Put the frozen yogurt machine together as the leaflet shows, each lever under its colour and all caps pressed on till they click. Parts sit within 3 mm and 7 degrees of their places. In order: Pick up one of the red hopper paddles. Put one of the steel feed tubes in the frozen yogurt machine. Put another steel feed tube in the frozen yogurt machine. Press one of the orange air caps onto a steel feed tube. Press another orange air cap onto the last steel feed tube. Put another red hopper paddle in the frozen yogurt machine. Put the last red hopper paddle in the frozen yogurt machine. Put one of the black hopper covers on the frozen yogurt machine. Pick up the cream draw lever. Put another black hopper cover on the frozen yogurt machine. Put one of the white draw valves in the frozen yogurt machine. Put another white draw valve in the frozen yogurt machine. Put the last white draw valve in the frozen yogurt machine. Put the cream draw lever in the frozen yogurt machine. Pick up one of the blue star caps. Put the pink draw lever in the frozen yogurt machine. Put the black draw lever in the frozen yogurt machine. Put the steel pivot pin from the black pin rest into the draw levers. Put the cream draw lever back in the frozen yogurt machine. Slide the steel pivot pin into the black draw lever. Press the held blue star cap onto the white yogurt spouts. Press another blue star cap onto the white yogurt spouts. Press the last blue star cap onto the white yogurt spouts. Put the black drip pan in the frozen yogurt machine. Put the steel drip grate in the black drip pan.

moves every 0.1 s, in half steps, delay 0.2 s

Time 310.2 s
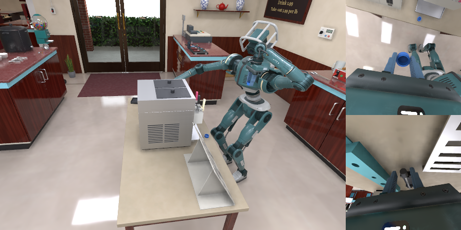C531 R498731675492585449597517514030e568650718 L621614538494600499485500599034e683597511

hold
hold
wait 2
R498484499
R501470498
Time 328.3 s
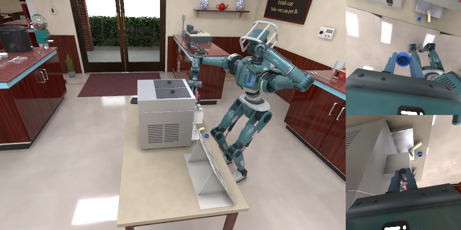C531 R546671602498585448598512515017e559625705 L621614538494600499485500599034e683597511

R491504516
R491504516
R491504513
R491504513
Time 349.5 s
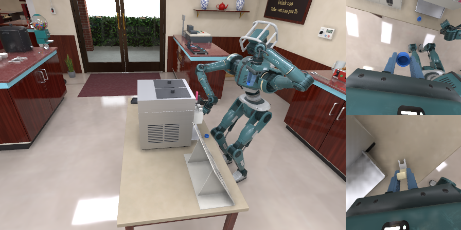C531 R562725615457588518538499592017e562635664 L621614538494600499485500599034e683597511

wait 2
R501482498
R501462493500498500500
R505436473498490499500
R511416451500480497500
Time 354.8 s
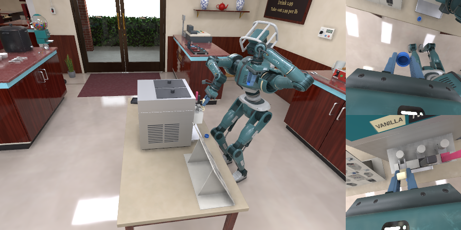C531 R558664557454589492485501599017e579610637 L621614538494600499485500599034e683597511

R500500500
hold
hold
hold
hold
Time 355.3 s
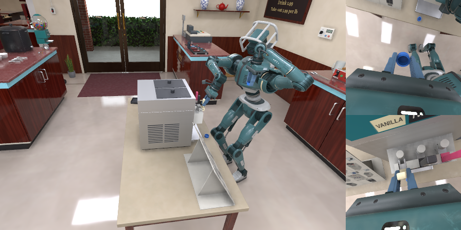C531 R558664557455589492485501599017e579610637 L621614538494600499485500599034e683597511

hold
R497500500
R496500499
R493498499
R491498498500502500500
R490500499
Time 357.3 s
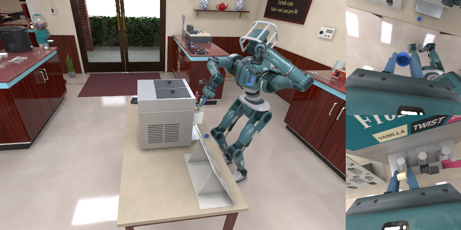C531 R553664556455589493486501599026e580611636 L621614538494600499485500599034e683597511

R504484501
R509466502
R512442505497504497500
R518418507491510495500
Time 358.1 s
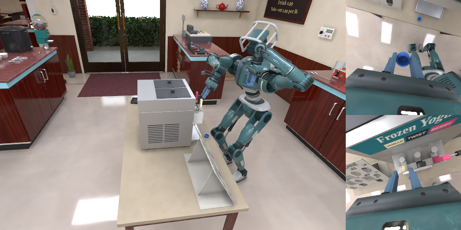C531 R557642559458590488498512599029e579599642 L621614538494600499485500599034e683597511

R503438561467542477500e462478581
R494470571470540477500
R486506575470540474500
R480534575470542471500
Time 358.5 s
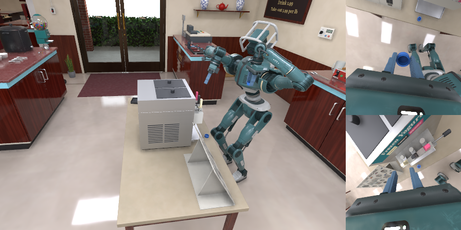C531 R559625570468592476532534588038e571593659 L621614538494600499485500599034e683597511

R475552571471544467500
R475560566472544465500e467554599
R475568563475542465500
R476572561478542465500
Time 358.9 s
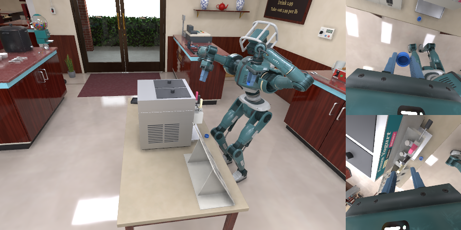C531 R554632586480591463566541563038e561604682 L621614538494600499485500599034e683597511

R472578563480540462500
R472580563480538462500
R474572557485530468500
R479558548490522478500
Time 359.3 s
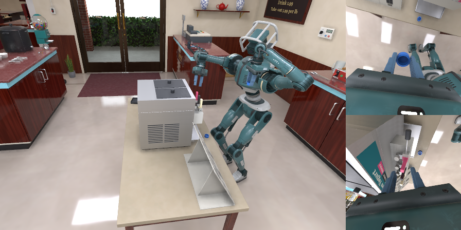C531 R548648600492588453591526532038e559619702 L621614538494600499485500599034e683597511

R486538535495514485500
R491522526498508490500
R494510513
hold
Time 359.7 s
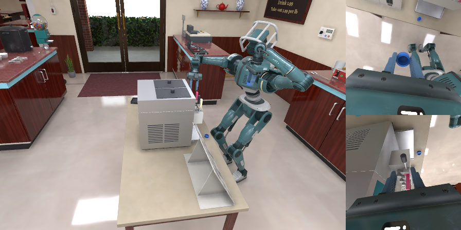C531 R544659609498585447598513516038e561626712 L621614538494600499485500599034e683597511

R500500500500500500500
hold
hold
R502514494e498498499
R505528488
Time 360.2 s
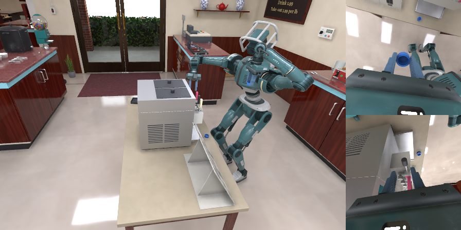C531 R544660610498585447598512515038e561626712 L621614538494600499485500599034e683597511

R505538488500502503500
R504544490
R502538494
R500528500
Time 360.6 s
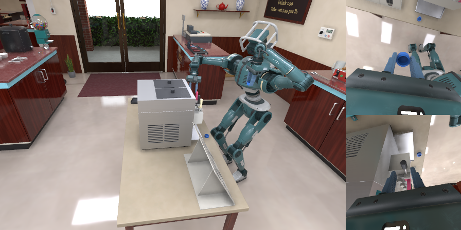C531 R545665609497585447598513515038e561627712 L621614538494600499485500599034e683597511

R499516502
hold
hold
R500500500500500500462
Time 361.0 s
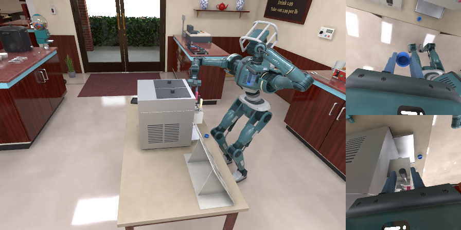C531 R545672608497585447598513515038e561630711 L621614538494600499485500599034e683597511

hold
hold
hold
hold
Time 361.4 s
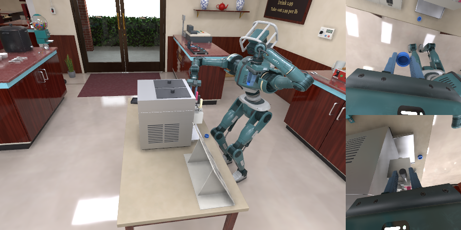C531 R545672608497585447598513515020e561630711 L621614538494600499485500599034e683597511

hold
hold
hold
R500500497
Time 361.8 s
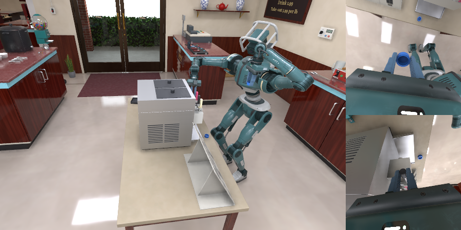C531 R545672608497585447598513515017e561630711 L621614538494600499485500599034e683597511

R501500493
R502500489
R502500489
R502500489
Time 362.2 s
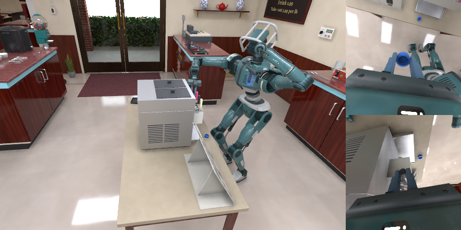C531 R545672607497585447598513515017e561630710 L621614538494600499485500599034e683597511

R502500489
R502500489
R502500489
R502500489
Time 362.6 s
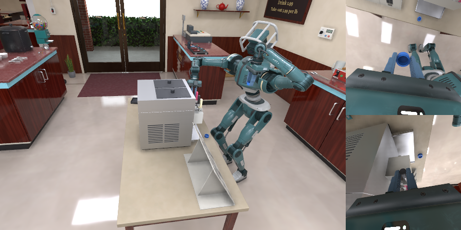C531 R545672604497585447598513515017e560630708 L621614538494600499485500599034e683597511

R502500489
R502500489
R502500489
R502500489
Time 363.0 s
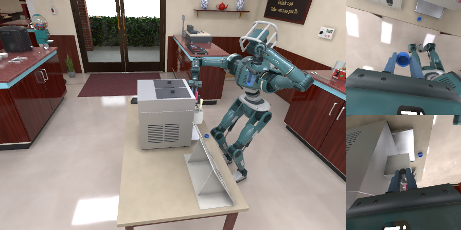C531 R546672602497585447598513515017e560630705 L621614538494600499485500599034e683597511

R502500489
R500498487
R500498487
R502498489500500500500
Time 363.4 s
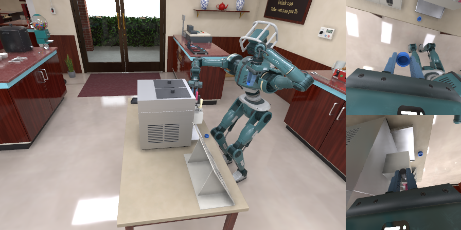C531 R546672599497585447598513515017e559630703 L621614538494600499485500599034e683597511

R502500489
R502500489
R501500490
R501498490
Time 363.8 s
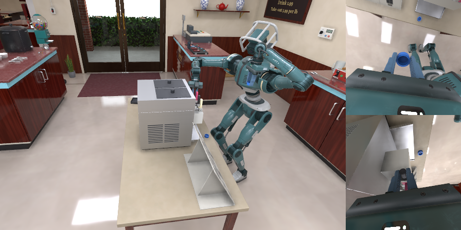C531 R547672597497585448598513515017e559630700 L621614538494600499485500599034e683597511

R502498489
hold
R501500493
hold
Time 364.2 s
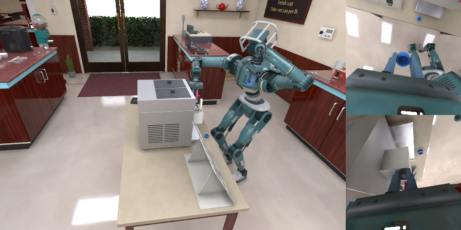C531 R547671595497585448598513515017e558630699 L621614539494600499485500599034e683597511

hold
R501500496
R500500497497500500514
R500500497497500500512
R500500500500500500500
hold
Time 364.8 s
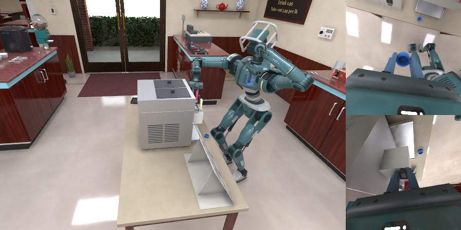C531 R547671595497585447598513515029e558630699 L621614538494600499485500599034e683597511

R500498503 L499500502
R497494516 L489508506500502500500
R496490529 L478518513500506500500
R497494537502496501500 L462536523500512500500
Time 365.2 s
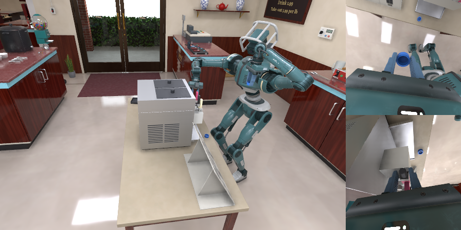C531 R547671596497585448598513515029e559630700 L620614539494600499486500599034e682597511

R500504537503492505500 L448556529500516500500
R506530529508480512500 L437574536500524500500
R513558525513468519500 L435584539500530500500
R516572524516458524500 L433588540502532501500e445508505
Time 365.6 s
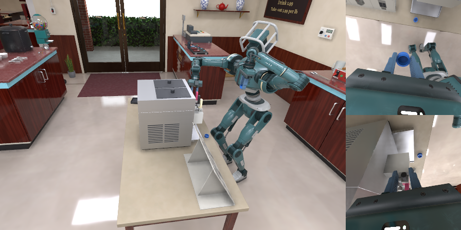C531 R547672604496586450596517523029e560630706 L610626545494600499499500600034e674597511

R516570524518452528500 L435588539500532503500
R514564523516450530500e502508501 L436586537500532503500
R513560522516448530500e500502500 L440582536500528503500
R510552522516448530500 L448570529500522503500
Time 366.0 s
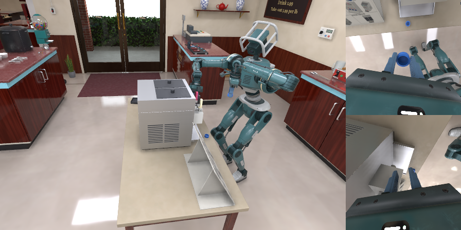C531 R550688609493591459577531556029e560634707 L595645554494600501523500597034e661600512

R509546521515450529500 L458556524500516500500
R507542519515450529500 L470538516500510500500
R508540518515448529500 L481526510
R507536517516448527500 L492512503
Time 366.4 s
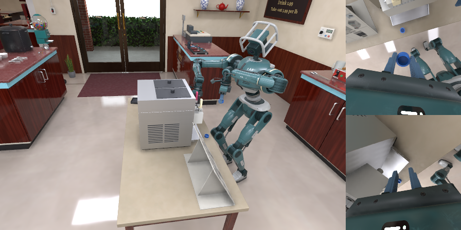C531 R552699614487593465541537584029e561635708 L586658559494600502536500593034e651604515

R505532515516448527500e498494496
R505530512516448527500
R504526511516448527500
R504524511516448527500 L500500500500502500500
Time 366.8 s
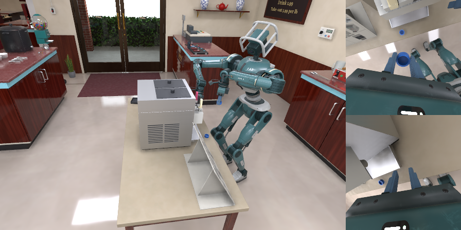C531 R553706617480593470497531595029e560635707 L585659560494600502536500593034e650605515

R504520511516448527500
R503518508516448527500e497488492 L500500500500500500500
R503518505516450527500
R502514504518450528500
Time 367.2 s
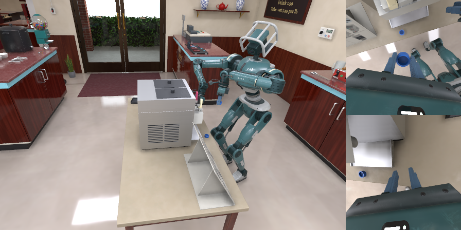C531 R554711619472592471455514588029e560634706 L585659560494600502537500593034e650605515

R503512505519448527500
R502510504519450527500
R502508501520450528527e494484482
R501506498519450530500e496486478
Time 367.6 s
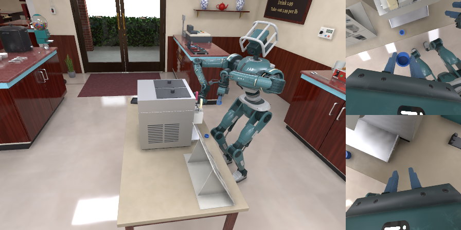C531 R555714620464589471424490564029e559633703 L585659560494600502537500593034e650605515

R501504498519454527500
R503502500513472516500
L502500501
hold
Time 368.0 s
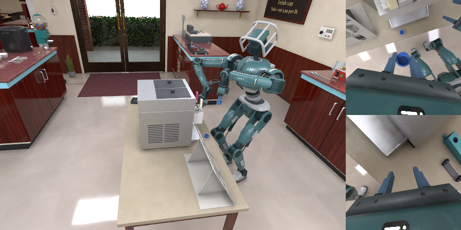C531 R555715620457585469412469536055e559630700 L585659560494600502537500593034e649605515

hold
R499500502508480512500 L499498502
R500500500517460526500
R503498497524454531500e498504490
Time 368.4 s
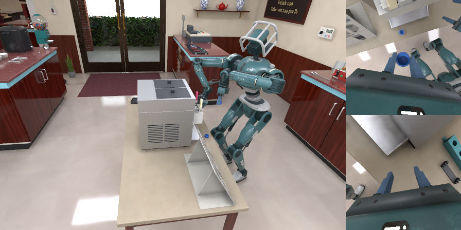C531 R555715620457585469412467533056e558630699 L585659560494600502537500593034e650605515

R504496495524452531500e501512493
R504496493524452531500e500510497
R504494490522454532500e501518498
R506492490524454534500e502522501
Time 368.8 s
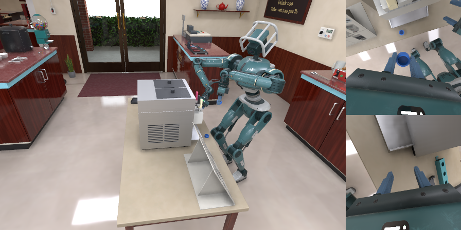C531 R556714619449578465419442489056e558631697 L585659560494600502537500593034e649604515

R504488490524454534500e501512498
R505486488522456535500e501508493
R507486485524458537500e499510492
R509484484524458537500e501514496
